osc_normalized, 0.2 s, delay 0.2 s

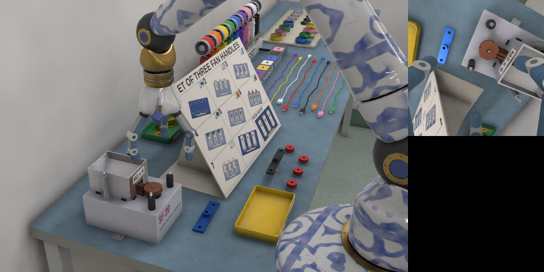R 549 -23 185, -1 -1 -100, 99 11 -1, 110, tips 0 -63 147, 55 31 147, -54 31 147. Base. Camera -33 666 714, 50 -72 -49, -82 -57 0

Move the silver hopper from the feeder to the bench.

[0.171, 0.107, -0.069, -0.001, 0.000, 0.055, -0.55, 0.000, 0.000, 0.000, 0.000, 0.000, 0.000, 0.000, 0.000, 0.000, 0.000, 0.000, 0.000]
